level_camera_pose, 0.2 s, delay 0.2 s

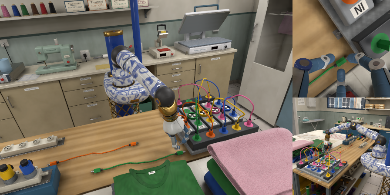R 108 558 580, 24 97 6, 65 -11 -75, 30, tips 0 -23 147, 20 11 147, -20 11 146. Base. Camera 612, -3 48 88, 100 7 0
R527640395524597506565489425030t500500500i500500500m500500500 B500500500

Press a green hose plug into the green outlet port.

R527641395523597505565489424030
